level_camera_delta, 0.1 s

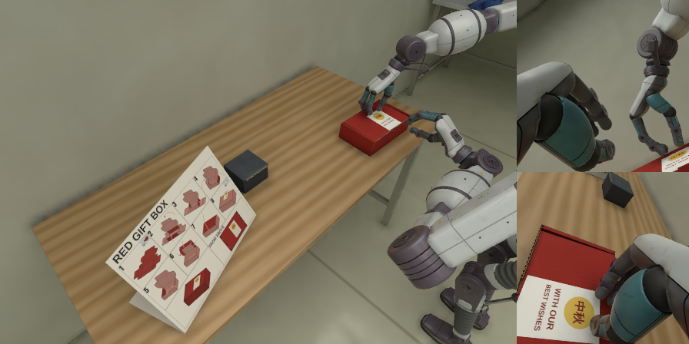R 444 816 1121, 0 100 0, -94 0 -35, 24, tips 21 36 153, 30 80 155, 6 80 154. L 521 748 920, -59 41 70, 26 91 -31, 15, tips 21 -40 153, 30 -76 155, 6 -76 154. Base. Camera 1697, -3 72 69, 100 4 0

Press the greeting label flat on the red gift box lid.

R509499489500500500502t500499500i500501500m500500500 L500501500500500500501t500500500i500500500m500500500 B500500500
